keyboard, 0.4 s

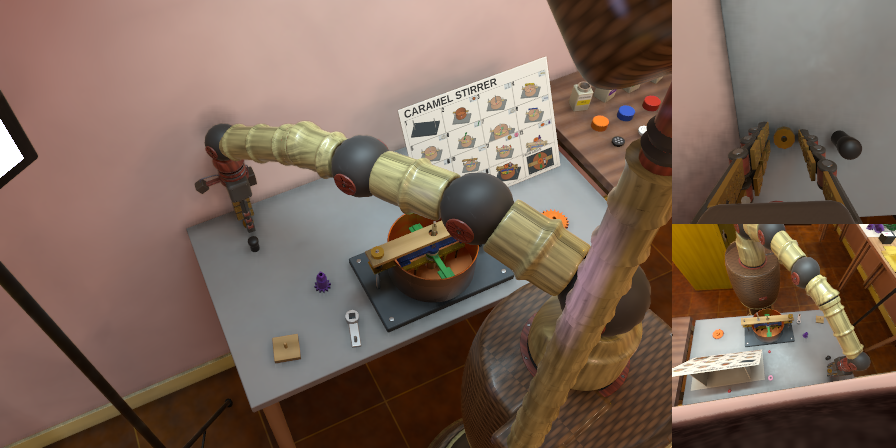R -314 1242 982, 1 100 0, 38 -1 -92, 40. Camera 2067, -5 79 61, 100 7 0

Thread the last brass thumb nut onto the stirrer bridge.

> x17
